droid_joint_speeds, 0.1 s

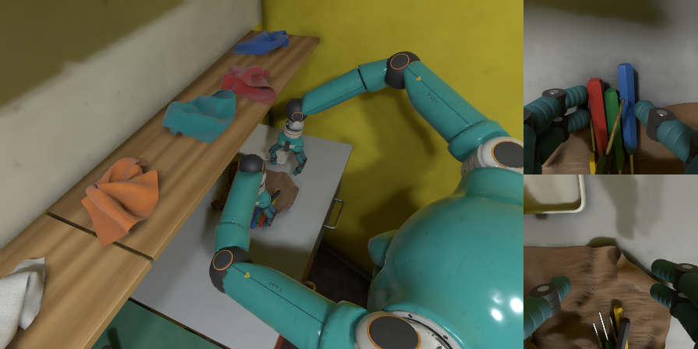R joints 115 54 -114 80 114 -53 -158, 596 -198 883, 13 10 -99, -95 -28 -15, 69, tips 0 -43 146, 12 42 147, -12 42 147. L joints 87 25 -62 71 -108 91 77, 541 10 839, 1 -2 -100, 96 29 0, 38, tips 0 29 146, 12 -26 147, -12 -25 147. Torso joints 452. Base. Camera 84 419 1659, 51 -49 -71, -74 -66 -7

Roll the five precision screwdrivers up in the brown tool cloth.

[0.00, 0.00, 0.00, 0.00, 0.00, 0.00, 0.00, 0.45, 0.000, 0.000, 0.000, 0.000, 0.000, 0.000, 0.000, 0.000, 0.000, 0.01, 0.00, 0.00, -0.04, 0.00, -0.01, -0.03, 0.83, 0.000, -0.016, -0.005, 0.000, 0.000, 0.000, 0.000, 0.000, 0.000, 0.000, 0.000, 0.000, 0.00]
